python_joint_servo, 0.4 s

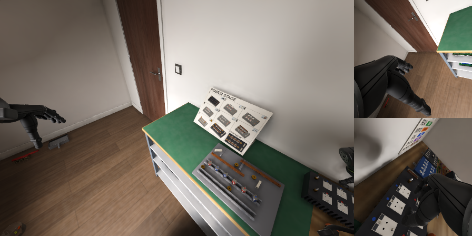R joints 1 82 -25 50 63 -79 116, 216 -775 98, 0 -1 -100, -81 -59 1, 20, tips 14 16 91, 14 62 92, 5 36 61, -8 34 53, -18 33 47. L joints 156 84 -129 127 86 -80 42, 424 330 404, 0 0 -100, -100 0 0, 81, tips 13 10 103, 18 -89 104, 3 -90 105, -11 -90 102, -24 -88 86. Torso joints 835. Base. Camera 136 -12 663, 75 -10 -65, -13 -99 0
right.servo_j([0.016, 1.428, -0.437, 0.879, 1.091, -1.382, 2.022])
right.gripper.move(0.020)
right.move_thumb(0.014, 0.016, 0.091)
right.move_index(0.014, 0.062, 0.092)
right.move_middle(0.005, 0.036, 0.061)
right.move_ring(-0.008, 0.034, 0.053)
right.move_little(-0.018, 0.033, 0.047)
left.servo_j([2.718, 1.472, -2.257, 2.214, 1.497, -1.394, 0.732])
left.gripper.move(0.081)
left.move_thumb(0.013, 0.010, 0.103)
left.move_index(0.018, -0.089, 0.104)
left.move_middle(0.003, -0.090, 0.105)
left.move_ring(-0.011, -0.090, 0.102)
left.move_little(-0.024, -0.088, 0.086)
torso.move(0.835)
base.move(0.000, 0.000, 0.000)

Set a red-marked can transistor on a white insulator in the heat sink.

right.servo_j([0.007, 1.441, -0.433, 0.887, 1.107, -1.386, 2.019])
right.gripper.move(0.021)
right.move_thumb(0.014, 0.017, 0.091)
right.move_index(0.013, 0.062, 0.092)
right.move_middle(0.006, 0.037, 0.062)
right.move_ring(-0.008, 0.034, 0.055)
right.move_little(-0.018, 0.033, 0.049)
